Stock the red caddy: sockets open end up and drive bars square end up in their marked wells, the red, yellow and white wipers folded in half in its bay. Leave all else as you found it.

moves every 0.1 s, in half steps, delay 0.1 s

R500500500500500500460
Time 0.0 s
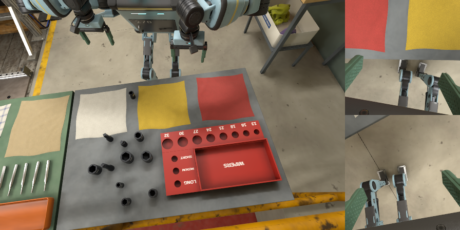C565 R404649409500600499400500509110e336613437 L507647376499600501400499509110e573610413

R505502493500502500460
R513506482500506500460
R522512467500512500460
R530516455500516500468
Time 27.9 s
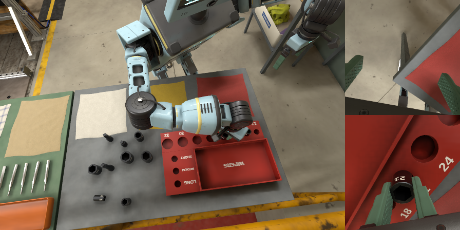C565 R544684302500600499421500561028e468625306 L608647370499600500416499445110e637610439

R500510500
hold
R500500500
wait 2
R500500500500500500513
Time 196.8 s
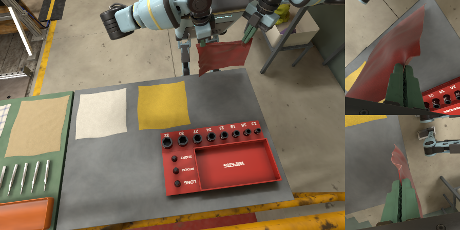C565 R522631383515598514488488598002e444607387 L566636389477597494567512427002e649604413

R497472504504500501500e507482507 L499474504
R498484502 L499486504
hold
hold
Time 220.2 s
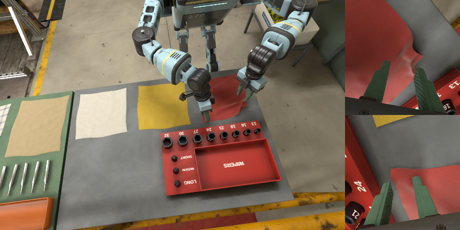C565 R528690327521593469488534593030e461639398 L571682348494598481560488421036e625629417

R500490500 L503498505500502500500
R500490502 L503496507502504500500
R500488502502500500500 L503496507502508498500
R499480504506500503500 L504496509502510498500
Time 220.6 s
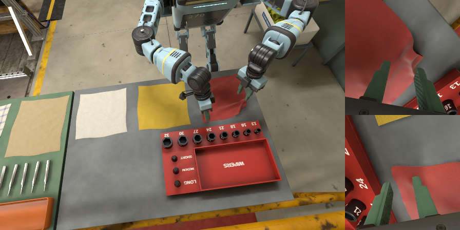C565 R528689327521593469488534593030e461638398 L571681350493598482558489419036e626629417

R499470508509500506500 L504496511504512499500
R500464512511500506500 L506496511504510499500
R498468514509500504500 L506496513504514499500
R497476516508500503500 L509496520507522497500
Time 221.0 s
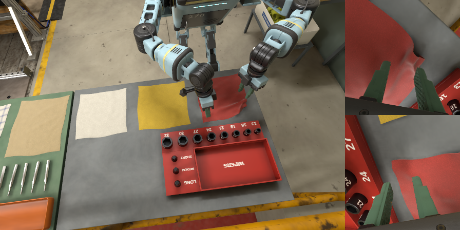C565 R527682329518595476487527595030e464635397 L572680352493599485551490414036e627628418

R494488521509500504500 L508496522509528497500
R495494528511500506500 L509496520509528497500
R491498539513502506500e494484501 L509498518509524497500
R490498555517502507500 L507500516507522497500
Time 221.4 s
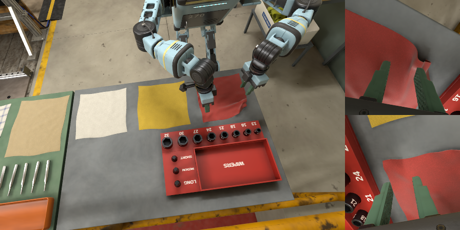C565 R526679335515597483487519597030e464632398 L574679356493599492532495405036e629628419

R487498563519500509500 L506500513507520497500
R487498563519500509500 L504500513507520497500
R489498553517502507500 L504500511504516499500
R493500541513500506500 L504500509504512499500
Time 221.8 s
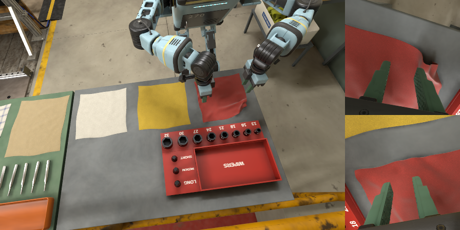C565 R523679348508600495487506599030e460630398 L575679359494600498517499401036e629628419

R495500526508500503500
R498500510504500501500 L500500502500502500500
R500500502502500500500 L500500500500502500500
hold
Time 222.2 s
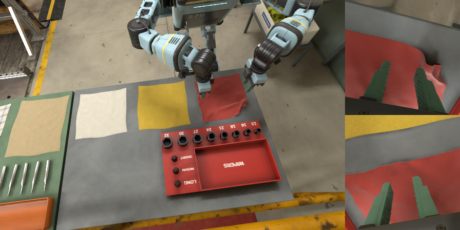C565 R523679353506600500487500599030e459629399 L576679360494600499513500401036e630628419

L500500500
hold
R500502498500500500506 L500502500
R501510496500498500500 L498516502500496500500
R503522492500494500500 L498530502500494500500
R504528491500494500500 L498538502500494500500
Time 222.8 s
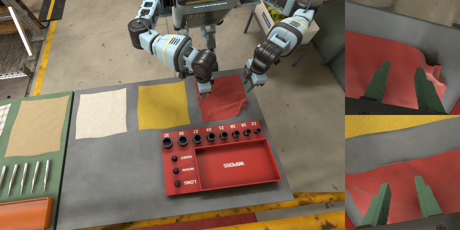C565 R523680352506600501487500599036e459630399 L576681360494600499514500401036e630629419

R504526491500494500500 L498536502500492500500
R503522494500494500500 L498528502
R501516496 L500522500
R500512498 L500518500
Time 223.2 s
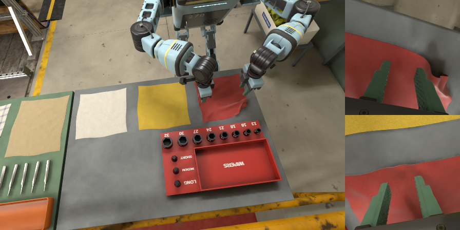C565 R524686350506600501482500598036e461633398 L575689361494600499518500402036e630633419

R500508498 L500516500
R500506500 L500516500
R500506500 L500516500
R500506500 L500516500
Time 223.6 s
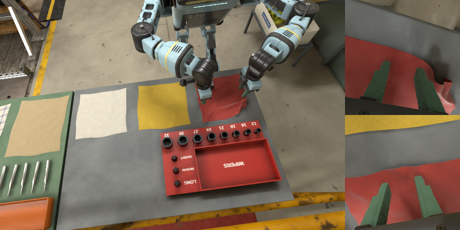C565 R524687350506600501482500598036e461634398 L575692361494600499518500402036e630635418

R500504500 L500514500
L500508500
hold
hold
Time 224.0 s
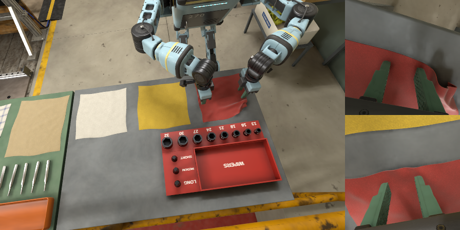C565 R524688350506600501482500598036e461634398 L575694361494600499518500402036e630636418

L500504500
L500506500
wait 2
L500506500500498500490
L500506500500498500490
L500506498500500500490
L500506498500500500490
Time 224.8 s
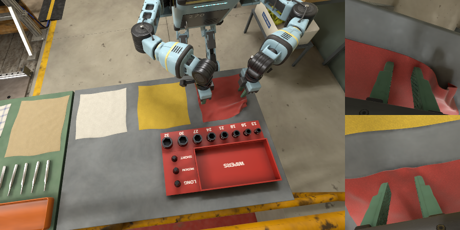C565 R524688350506600501482500598036e461634398 L575695361494600499519500402027e630636418

L500506498500500500490
L500506498498500500491
L500506498498500500491
L502506498500500502495
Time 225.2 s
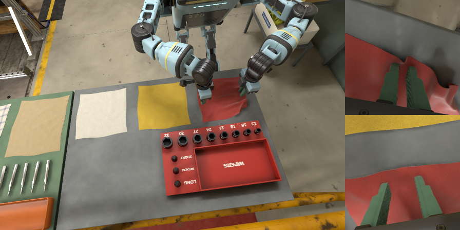C565 R524688350506600501482500598036e461634398 L575695361494600499519500402010e630636418

hold
L500506498500500500500
hold
hold
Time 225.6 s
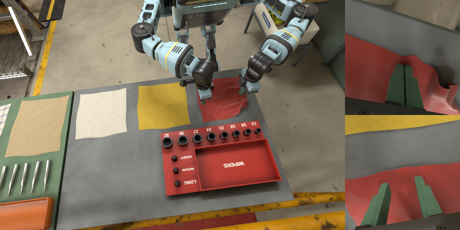C565 R524688350506600501482500598036e461634398 L575694361494600499519500402000e630636418

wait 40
L502494498
L502486498
L500486500
hold
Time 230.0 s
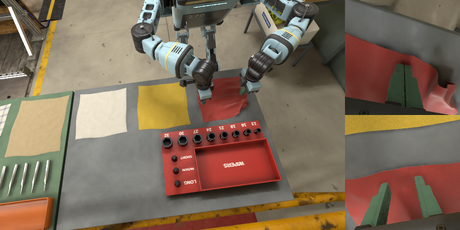C565 R524688350506600501482500598036e461634398 L575693361494600499519500402000e630636418

hold
hold
L500500498500500500536
hold
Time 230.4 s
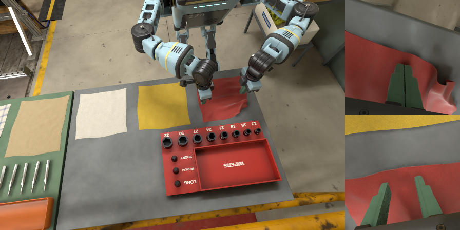C565 R524688350506600501482500598036e461634398 L575692361494600499519500402000e631635419

hold
hold
hold
hold
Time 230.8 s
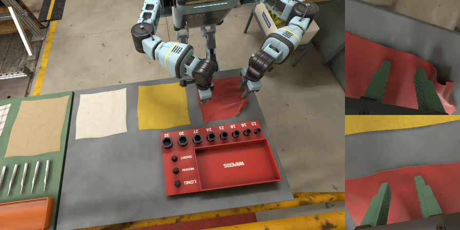C565 R524688350506600501482500598036e461634398 L575692361494600499519500402036e630635418

L500500498500502500500
R500502502500502500500 L499496492500506500500
R498502502500506500500 L498494487500508500500
R498500500500506500500 L499496486500510500500
R500500500500506500500 L500496486500510500500
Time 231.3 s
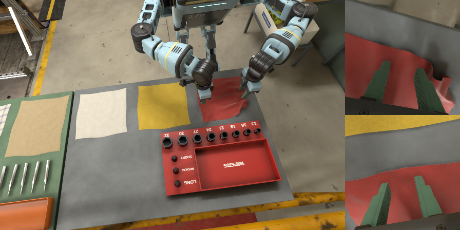C565 R523688350506600501485500599036e461634398 L575691359494600499514500401036e629635418

R500500502500510500500 L500496486500508498500
R497502504500512500500 L500500490500506498500
L499508494500504500500
L500514498
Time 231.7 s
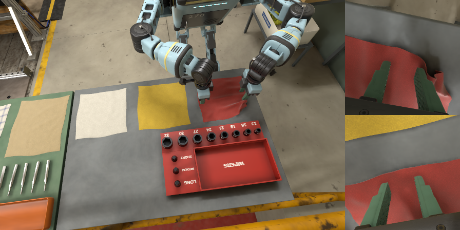C565 R523688351506600500491500600036e460634398 L575691356494600500508500400036e626635417

L502516498
L502516500
L500516500
L500512500
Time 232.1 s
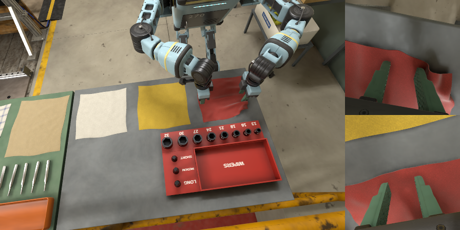C565 R523689351506600500491500600036e460634398 L575695356494600500508500400036e626637417

R500500500 L500510500
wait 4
R500502498
hold
hold
hold
L500510500500500500490
L500510500500500500490
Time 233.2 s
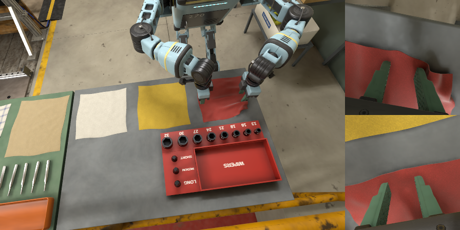C565 R523689351506600500491500600036e460635398 L575695356494600500508500400036e626637417

L500510500500500500490
L500510498500500500490
L500510498500500500490
L500510500500500500491
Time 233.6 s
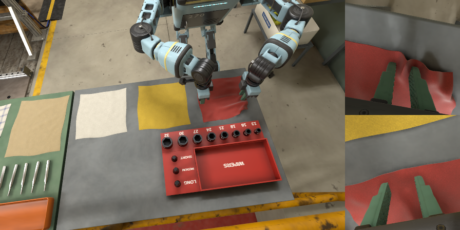C565 R523689351506600500491500600036e460635398 L575695356494600500508500400019e626637417

L500510500500500500491
L500510500500500500495
L500510500500500500495
hold
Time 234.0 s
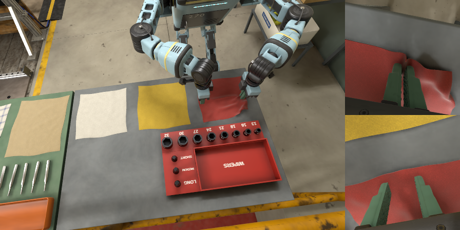C565 R523689351506600500491500600036e460634398 L575695356494600499508500400004e626637417

hold
L499498504
L501484506502500500500e502484500
L501472504
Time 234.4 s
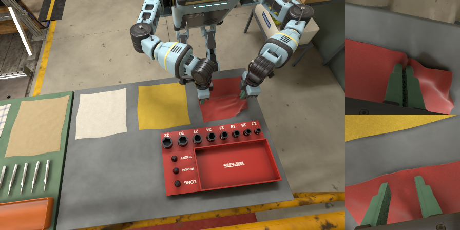C565 R523689351506600500491500600036e460635398 L575694356494600500508500400003e626637417

L500468502
L499468504
L499468504
L500472502
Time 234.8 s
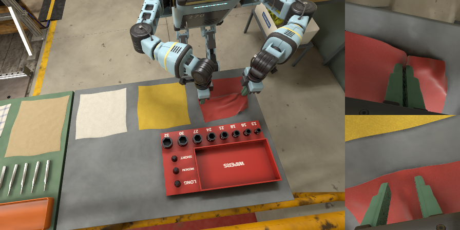C565 R523689351506600500491500600036e460635398 L575687357494600500508500400003e627633417

L500478502
L500486502
hold
hold
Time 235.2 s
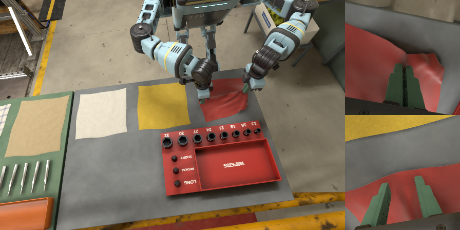C565 R523689351506600500491500600036e460635398 L575683357494600500508500400003e627630417

hold
L501510494500500502500
L502520488
L500526486
L500526486
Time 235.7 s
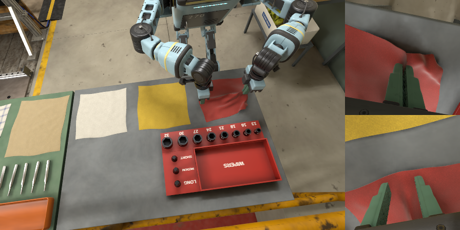C565 R523689351506600500491500600036e460635398 L575686356493600500508500400003e626632417

L502524488
L502520490
L499520492
L499520494
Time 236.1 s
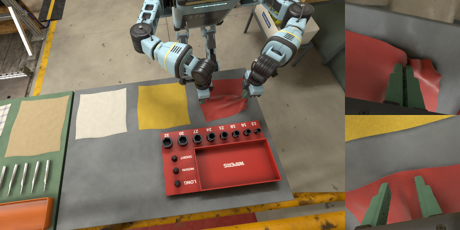C565 R523689351506600500491500600036e460635398 L576690353493600500508500400003e624634416

L501516496
L502518498
L502522500
L501522504
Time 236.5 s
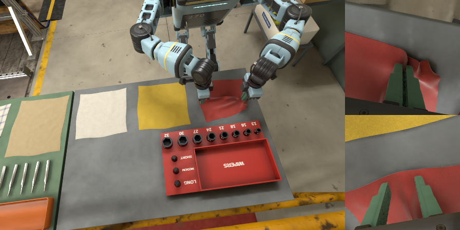C565 R523689351506600500491500600036e460635398 L576692352493600499508499400003e623636416

L499518506
hold
hold
hold
L503510492502500498532
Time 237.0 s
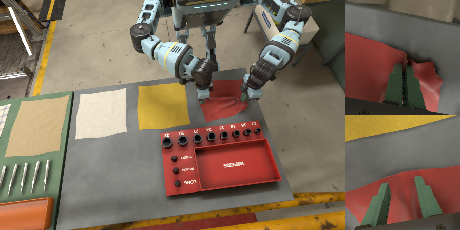C565 R523689351506600500491500600036e460635398 L575694352493600498508499400003e623637416

L505510481
L504510476
L503510484
L503510492
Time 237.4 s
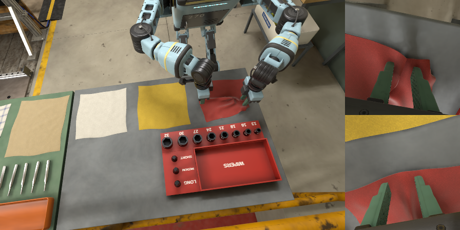C565 R523689351506600500491500600036e460635398 L576694348493600499508499400033e620637415

L503510494
hold
hold
hold
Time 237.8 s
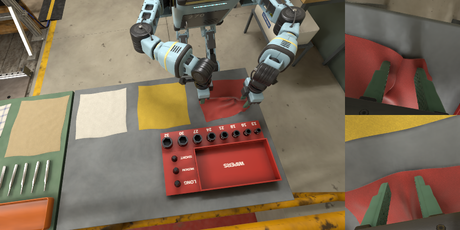C565 R523689351506600500491500600036e460635398 L576694347493600500508500400036e618637414

L503508484498500500540
L505508470498500500540
L506508469500500500540
L505508472500500500540
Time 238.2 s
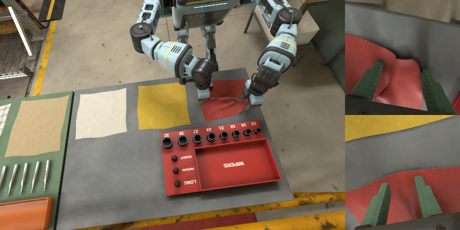C565 R523689351506600500491500600036e460635398 L576694344493600500508500400062e614638413

L504506480498500500530
L504506491
hold
hold
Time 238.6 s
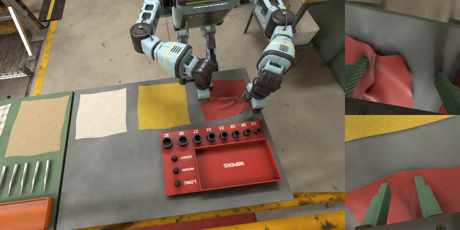C565 R523689351506600500491500600036e460635398 L577694340493600500508501400098e608638412

hold
L502490500
L501470504
L498454512
L497452518
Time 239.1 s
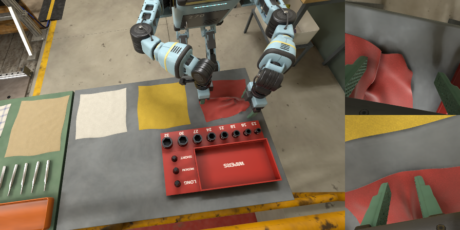C565 R523689351506600500491500600036e460635398 L577691341494600500508500400098e609637413

L498468512
hold
L500500500
hold
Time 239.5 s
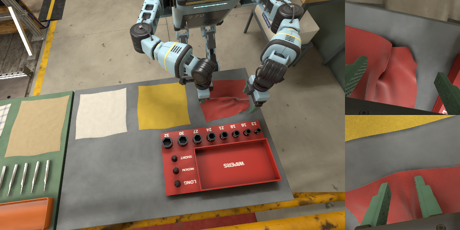C565 R523689351506600500491500600036e460635398 L577685343494600499508500400098e613633414

L499500504500500500460
L499500516500500500460
L500498533500500500460
L503498551500502500460
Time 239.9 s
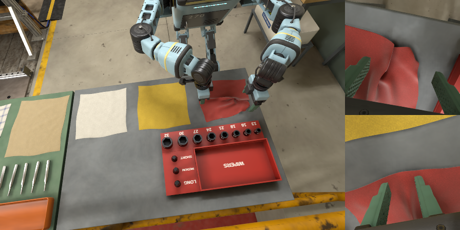C565 R523689351506600500491500600036e460635398 L577685345494600499508500400083e615633414

L503498565500502500460
L501498571500502500460
L501498573502502500460e559490525
L501500573e552486526
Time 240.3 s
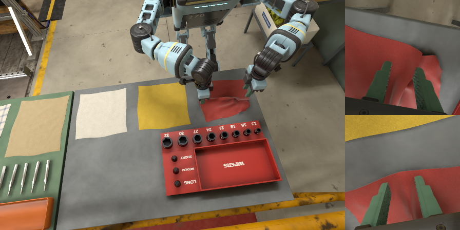C565 R523689351506600500491500600036e460635398 L577684358494600499507499400026e629632418

L501500571e546490525
L500502557
L499508540500502500500
L500518524
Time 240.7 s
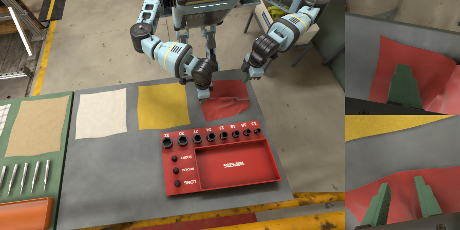C565 R523688351506600500491500600036e460635398 L577684373494600499506500400000e639629423

L502526511
L503530507502500500500
L501530506
L499530506
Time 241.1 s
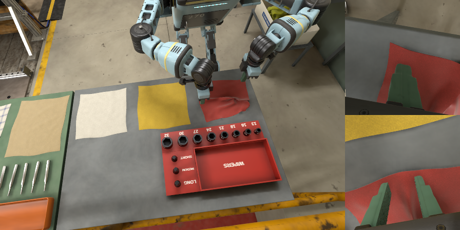C565 R523689351506600500491500600036e460635398 L577689377494600499506500400000e642632424

L501528506
L498520510500496500500
L493512517500494500500
L488508522500494500500
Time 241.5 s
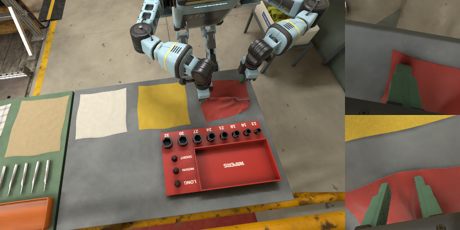C565 R523689351506600500491500600036e460635398 L577694379494600499508500400000e643635425

L488508524502492500500
L487508526502492500500
L487508526502492500500
L485508526502492500500
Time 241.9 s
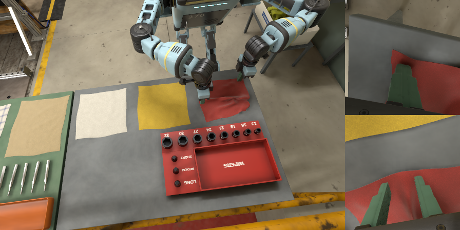C565 R523689351506600500491500600036e460635398 L575694382494600498512499401000e643634425

L483508525502492500500
L483508525502492500500
L483508525504492503500
L483508525504492503500
